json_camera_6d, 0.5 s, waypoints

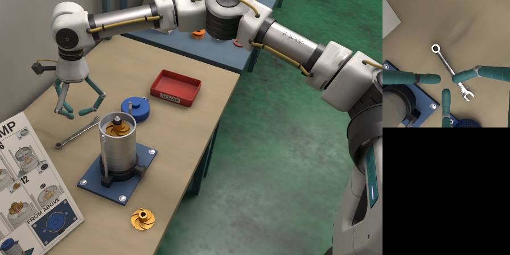R -330 -17 993, -15 80 58, 18 -55 81, 22, tips 0 -17 166, 15 9 166, -15 8 166. Base. Camera 1573, 12 -69 -71
{"arm": {"position": [-0.330, -0.017, 0.993], "rotation": [-0.973, -0.224, 0.061, 0.179, -0.554, 0.813], "gripper": 0.022, "thumb": [0.000, -0.017, 0.166], "index": [0.015, 0.009, 0.166], "middle": [-0.015, 0.008, 0.166]}, "base": [0.000, 0.000, 0.000]}

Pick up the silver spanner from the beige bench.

{"arm": {"position": [-0.357, 0.013, 0.985], "rotation": [-0.777, -0.509, 0.370, 0.580, -0.351, 0.735], "gripper": 0.023, "thumb": [0.000, -0.017, 0.167], "index": [0.015, 0.008, 0.168], "middle": [-0.016, 0.009, 0.168]}, "base": [0.000, 0.000, 0.000]}
